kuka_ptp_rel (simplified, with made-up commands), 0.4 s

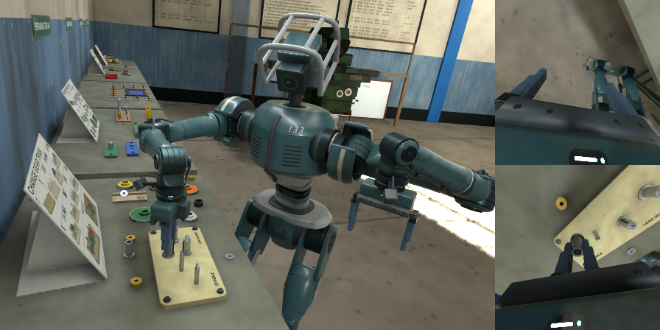R joints 87 14 -82 74 -95 96 125, 527 -37 125, 1 0 -100, -91 -41 -1, 19. L joints 147 95 -121 132 -75 112 -139, 272 372 208, -1 0 -100, 0 -100 0, 110. Torso joints 400. Base. Camera 1049 494 607, -79 -50 -34, -56 82 10

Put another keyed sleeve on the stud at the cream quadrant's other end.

R: PTP_REL {A1 0.32, A2 -9.25, A3 -0.43, A4 -4.06, A5 -0.32, A6 0.05, A7 10.43}
R: GRIP(8.3)
L: PTP_REL {A1 0.01, A2 -0.08, A3 0.00, A4 0.04, A5 0.06, A6 -0.03, A7 0.10}
